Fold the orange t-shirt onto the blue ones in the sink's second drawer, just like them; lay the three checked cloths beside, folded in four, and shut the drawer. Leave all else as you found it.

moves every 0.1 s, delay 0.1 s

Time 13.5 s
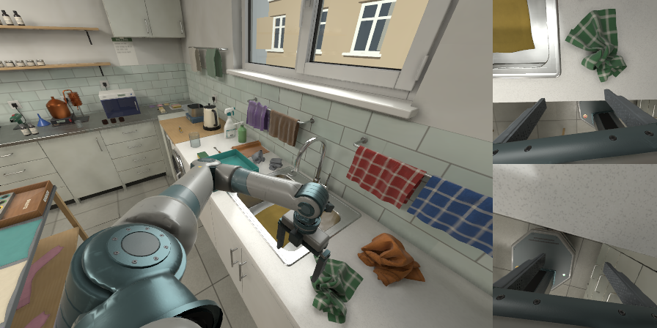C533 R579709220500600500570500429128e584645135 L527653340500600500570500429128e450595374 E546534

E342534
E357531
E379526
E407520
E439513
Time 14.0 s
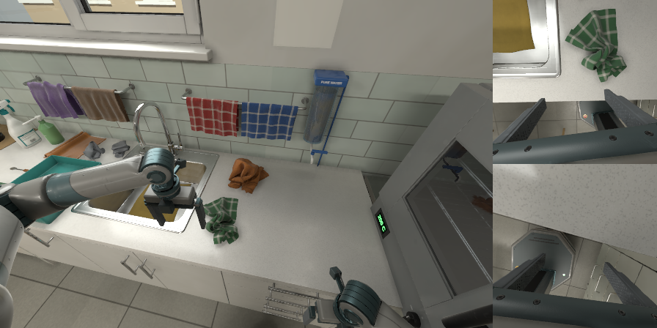C542 R563705276500600500600500494128e623642217 L444650332500600500600500494128e364592305 E504542

hold
hold
hold
hold
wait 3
B497501499
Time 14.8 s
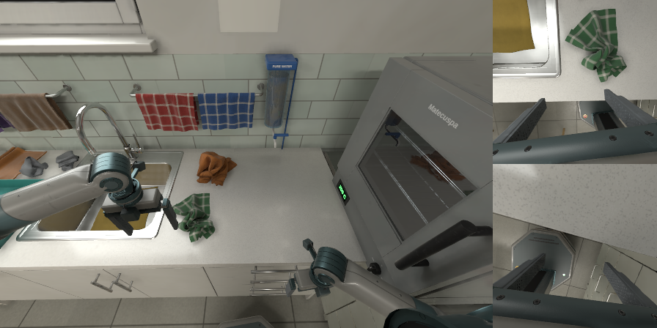C545 R551704289500600500599500515128e623641244 L423649318500600500599500515128e351591275 E492545

B488503497
B476507493
B464511490
B455514487
B447516485
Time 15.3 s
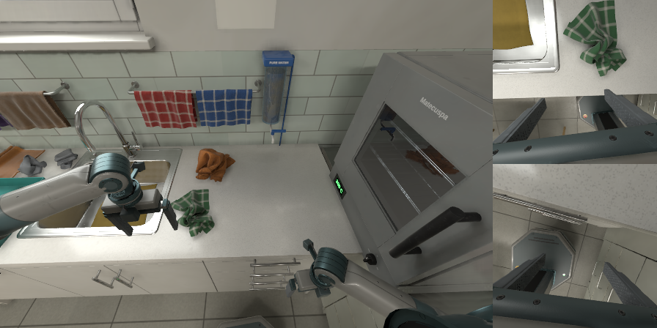C545 R551704288500600499599500515128e623640238 L423649317500600499599500515128e350590271 E492545

B441518483
B438519482
B438519482
B440518483
B443517484
